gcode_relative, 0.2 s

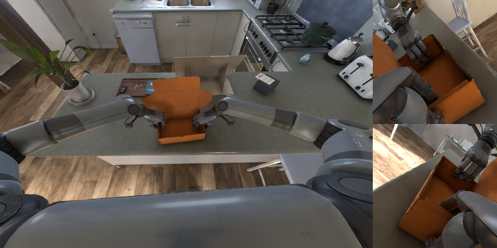R 482 -118 29, 0 6 -100, 1 100 6, 16, tips 17 35 121, 25 67 124, 6 69 124, -15 73 121. L 486 121 62, 0 -1 -100, -11 99 -1, 3, tips 17 -36 123, 24 -55 125, 6 -56 124, -13 -57 120. Base. Head -4 57. Camera 118 -5 651, 54 -4 -84, -7 -100 0

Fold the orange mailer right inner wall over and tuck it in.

T1 G91 G1 X3.3 Y-1.6 Z-3.7 A1.4 B0.4 C0.0 S0.0
T1 M100 (thumb) 0.0 2.5 -1.1
T1 M100 (index) -0.1 -1.4 -0.6
T1 M100 (ring) 0.2 -3.2 -1.0
T2 G91 G1 X0.0 Y0.0 Z0.0 A0.0 B0.0 C0.0 S0.0
T2 M100 (thumb) -5.3 28.5 14.0
T2 M100 (index) 1.5 -19.1 9.5
T2 M100 (middle) 0.0 -6.6 2.2
T2 M100 (ring) 0.0 -5.2 2.3
